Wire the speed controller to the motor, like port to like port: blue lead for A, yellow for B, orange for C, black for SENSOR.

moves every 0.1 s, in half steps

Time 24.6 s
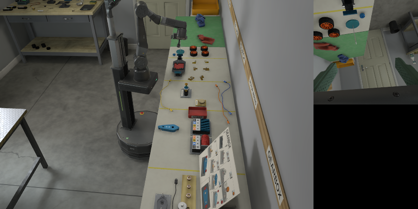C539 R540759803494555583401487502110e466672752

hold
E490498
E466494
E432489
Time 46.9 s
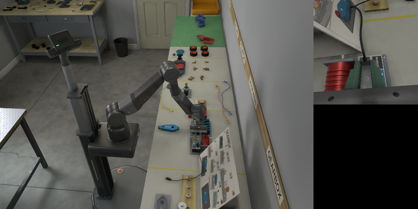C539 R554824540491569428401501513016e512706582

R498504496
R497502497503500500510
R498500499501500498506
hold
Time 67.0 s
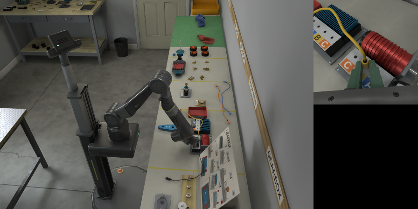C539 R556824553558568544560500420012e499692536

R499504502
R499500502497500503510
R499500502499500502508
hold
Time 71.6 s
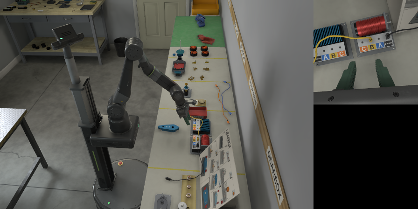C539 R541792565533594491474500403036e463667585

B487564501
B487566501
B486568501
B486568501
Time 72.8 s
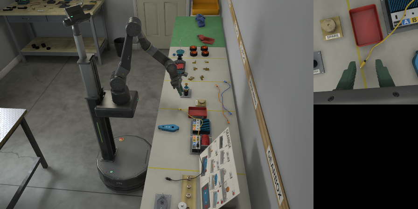C539 R536792641533594491474500403036e458667660

B497512500
B500507500
B506511500
B514523500
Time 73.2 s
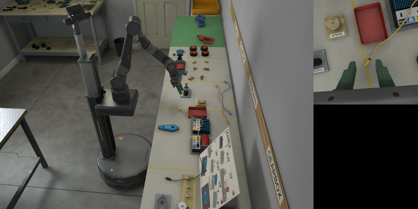C539 R536792645533594491474500403036e459667665

B521537500
B525547501
B527552501
B527551501
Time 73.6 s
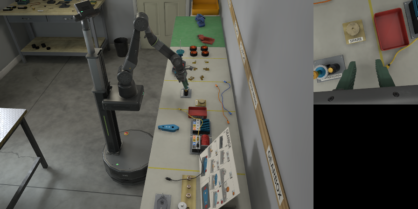C539 R549792663533594491475500403036e471667682

B525547500
B521539500
B515528500
B508514500
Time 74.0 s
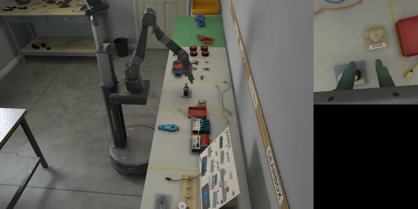C539 R561792679533594491475500403036e482667698

hold
hold
hold
hold
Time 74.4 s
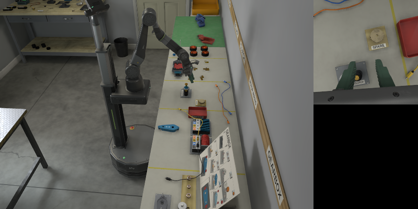C539 R561792679533594491475500403036e483667699

hold
hold
hold
R490510481506504505500
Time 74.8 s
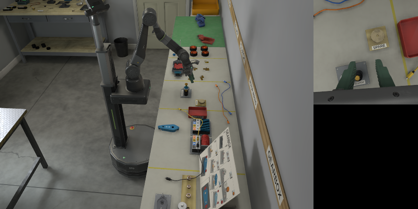C539 R561792679533594491475500403036e483667699

R481522460511508512504
R472534440519518521500
R464542431527526530500
R459546424532532537500
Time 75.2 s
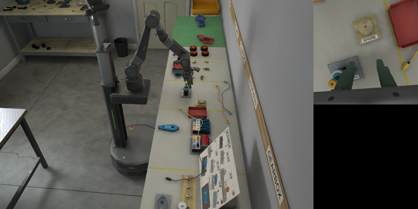C539 R555799668518598501462508408040e490670691

R458546423531534541500
R460540427528534547500
R462534437528530550500
R464530446528524550500
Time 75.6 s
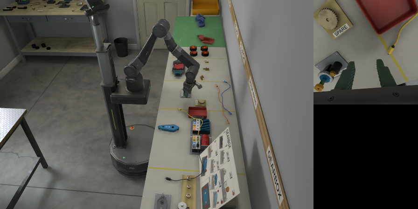C539 R547808652488597523438511422040e504681675

R467526452525518547500
R470522454519512540500
R474520457514508530500
R479518466509506521500
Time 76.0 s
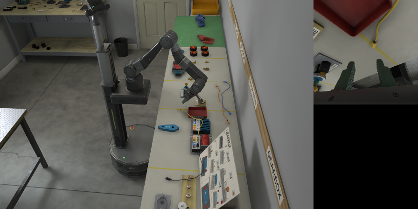C539 R541813642464585539428502430040e515695661

R485514474504504511500
R490506487
R497500497500500500500
hold
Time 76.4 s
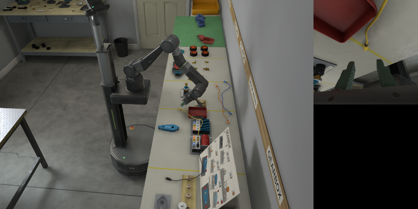C539 R539815638461582542427500432040e516699657

hold
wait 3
R499498504
hold
hold
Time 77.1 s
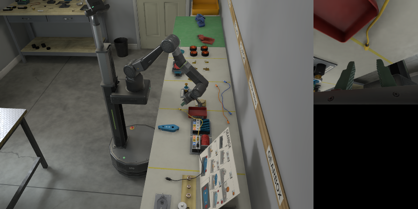C539 R540815638461582542427500432040e517699658

hold
R491516508500506500490
R480536515500512500500
R473552519500516500500
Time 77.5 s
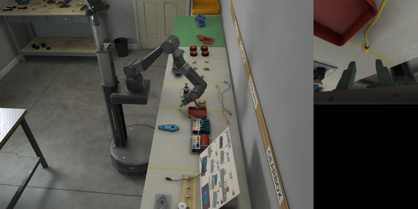C539 R537820640463582544423500436030e517700657

R474556522500518500500
R476556522500514500500
R483554517500508500500
R490542512
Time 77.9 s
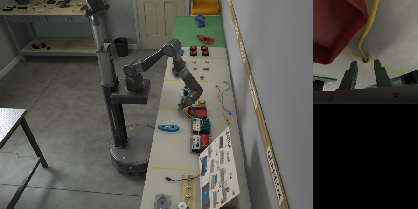C539 R533832644467582548418500443030e519705654

R492528509
hold
R497502503
hold
hold
R499502502500500500470
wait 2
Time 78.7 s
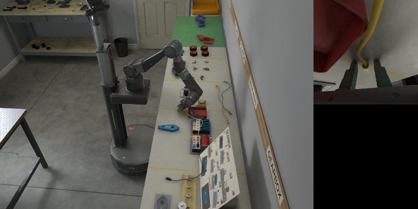C539 R533835645467582547418500443030e521707653

hold
hold
hold
hold
hold
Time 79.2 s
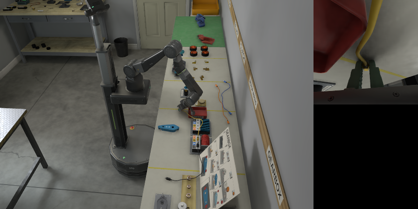C539 R533835644467582547418500443012e521707653

hold
hold
R499480502
R502456501497500497500
R508428491490498487500
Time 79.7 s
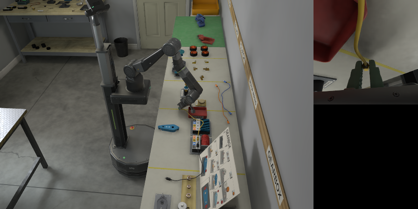C539 R533829644468583546418500443012e519703654

R517414483483494473500
R526412472474490463500
R534418463465488455500
R539424457460486454500
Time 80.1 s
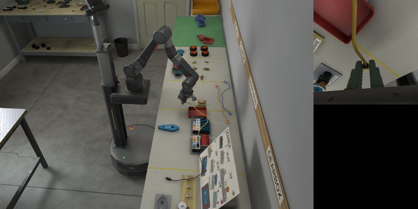C539 R540811637492596525424511436012e504685663

R543424452458484454500
R549422445457478458500
R554416439457474464500
R559416432463472472500
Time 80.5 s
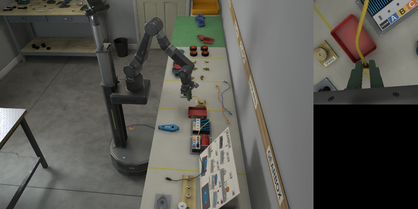C539 R551794625519598496440509421012e491674672

R562416429470470480500
R563420425479468488500
R566424425489468491500
R570432423493468486500
